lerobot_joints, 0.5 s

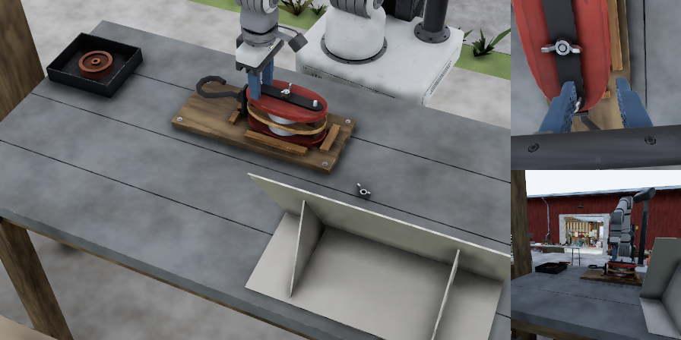R joints 1 6 117 0 57 -94, 470 -9 960, 0 0 -100, 100 5 0, 40. Torso joints 387. Base. Camera 1413 615 1932, -56 -39 -73, -53 84 -4
{"j1.pos": 1.1, "j2.pos": 5.7, "j3.pos": 116.8, "j4.pos": -0.2, "j5.pos": 57.3, "j6.pos": -94.0, "grip.pos": 36, "t1.pos": 386.7, "forward.pos": 0.0, "left.pos": 0.0, "turn_left.pos": 0.0}

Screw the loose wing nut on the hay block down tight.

{"j1.pos": 4.4, "j2.pos": 7.7, "j3.pos": 114.4, "j4.pos": -0.1, "j5.pos": 57.7, "j6.pos": -97.3, "grip.pos": 36, "t1.pos": 386.7, "forward.pos": -0.1, "left.pos": 0.0, "turn_left.pos": 0.0}
